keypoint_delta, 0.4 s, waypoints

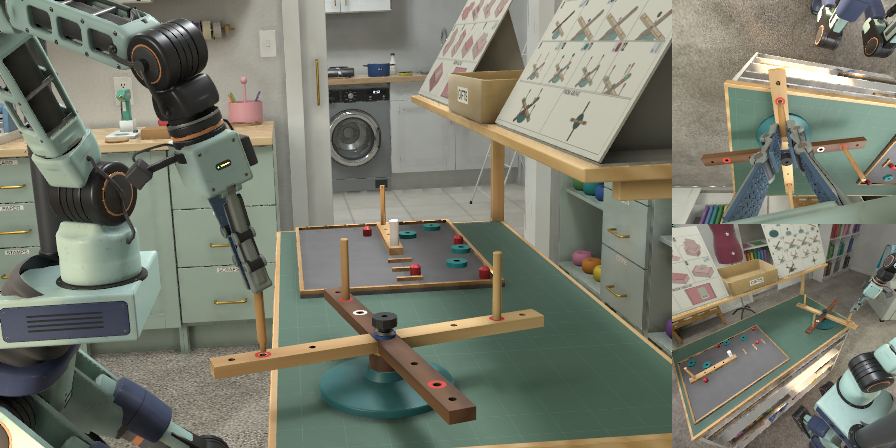R -112 275 944, 27 95 14, -46 0 89, 10. Base. Camera 1204, -1 22 97, 100 4 0

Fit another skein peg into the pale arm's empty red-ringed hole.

R499516499496500510505500492 B500500500
